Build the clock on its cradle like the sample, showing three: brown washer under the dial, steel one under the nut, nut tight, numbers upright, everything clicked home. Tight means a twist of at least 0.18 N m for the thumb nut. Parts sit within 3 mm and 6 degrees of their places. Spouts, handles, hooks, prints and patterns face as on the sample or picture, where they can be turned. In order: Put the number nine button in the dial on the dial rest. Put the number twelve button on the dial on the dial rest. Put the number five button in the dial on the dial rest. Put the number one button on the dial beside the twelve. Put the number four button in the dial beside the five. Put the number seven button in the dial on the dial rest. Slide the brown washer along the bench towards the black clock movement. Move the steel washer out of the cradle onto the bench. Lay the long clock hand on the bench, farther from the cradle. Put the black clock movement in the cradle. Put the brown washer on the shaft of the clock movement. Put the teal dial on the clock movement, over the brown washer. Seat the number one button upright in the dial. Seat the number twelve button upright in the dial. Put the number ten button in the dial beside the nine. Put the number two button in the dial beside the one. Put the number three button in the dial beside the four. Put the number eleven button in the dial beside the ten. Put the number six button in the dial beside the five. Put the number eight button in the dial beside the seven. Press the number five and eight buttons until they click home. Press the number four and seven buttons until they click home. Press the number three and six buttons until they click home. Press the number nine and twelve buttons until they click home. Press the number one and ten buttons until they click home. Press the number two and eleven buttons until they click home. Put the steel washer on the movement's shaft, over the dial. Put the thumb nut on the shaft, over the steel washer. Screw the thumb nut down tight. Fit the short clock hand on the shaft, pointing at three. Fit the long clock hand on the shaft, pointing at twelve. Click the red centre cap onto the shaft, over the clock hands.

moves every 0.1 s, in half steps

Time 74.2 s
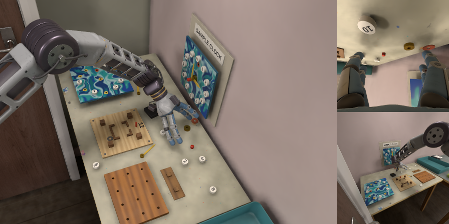C546 R537718438562569464546505589126t518426647i518574647m482573647r482426647e442616412

R507506504
R507506504
R507506504
R508506502
R508506502
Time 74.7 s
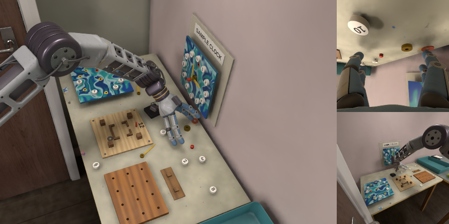C546 R539719439562569464546505589126t518426647i518574647m482573647r482426647e443618413

R508506502
R507506504
R508506502
R506506502
R506506502
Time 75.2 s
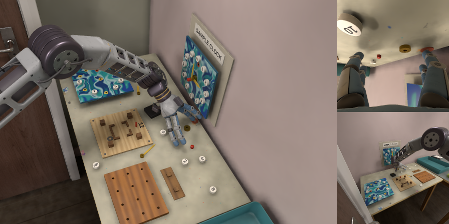C546 R541721440562569464546505589126t518426647i518574647m482573647r482426647e444621413

R503506503
R502506501
R500504500
R500506500
R500506500
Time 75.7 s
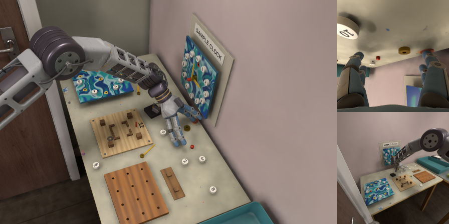C546 R541722440563569464546505589126t518426647i518574647m482573647r482426647e444622414

R500506500
R500498500i500499500
hold
hold
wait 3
R501504498
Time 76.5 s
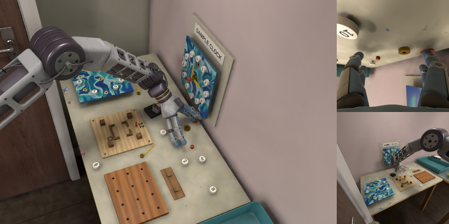C546 R541722440562569464546505589126t518426647i518573647m482573647r482426647e444622414

R499506497
R494504498
R485502499
R475502498
R467502498
